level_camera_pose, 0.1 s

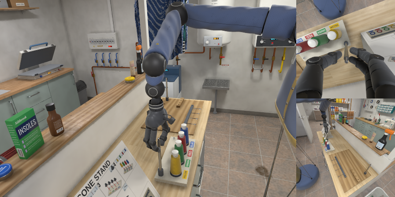R 7 544 753, 0 100 0, -67 0 -74, 20, tips 0 -22 176, 15 21 178, -15 20 178. Base. Camera 1600, -3 39 92, 100 7 0
R502636438500600500433500426020t500500500i500500500m500500500 B500500500

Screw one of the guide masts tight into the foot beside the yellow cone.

R501636437500600500470500405021i500501500m500500499
